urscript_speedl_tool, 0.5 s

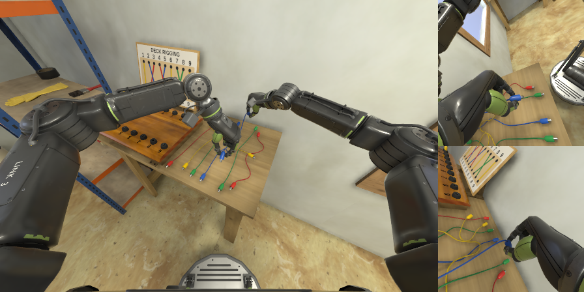R 141 376 572, -12 95 28, -28 -30 91, 4, tips 15 34 124, 16 60 125, 7 45 62, -10 42 56, -22 42 51. L 15 368 322, -14 99 -1, -97 -13 20, 4, tips 16 -33 124, 16 -58 126, 7 -46 63, -10 -43 56, -22 -42 50. Base. Head 0 46. Camera 525, 0 72 69, 100 0 0

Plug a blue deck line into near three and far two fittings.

speedl(in_tool([0.104, 0.052, 0.032, 0.00, 0.43, 0.55]), a=5) # right
rq_move(255) # right
set_thumb([0.000, 0.000, 0.000]) # right
set_index([0.000, 0.000, 0.000]) # right
set_middle([0.000, 0.000, 0.000]) # right
set_ring([0.000, 0.000, 0.000]) # right
set_little([0.000, 0.000, 0.000]) # right
speedl(in_tool([-0.032, 0.100, 0.030, 0.00, -0.58, -0.28]), a=5) # left
rq_move(255) # left
set_thumb([0.000, 0.000, 0.000]) # left
set_index([-0.001, -0.001, 0.002]) # left
set_middle([0.000, 0.000, 0.000]) # left
set_ring([0.000, 0.000, 0.000]) # left
set_little([0.000, 0.000, 0.000]) # left
set_base([0.000, 0.000, 0.000])
set_head([0.00, 0.00])
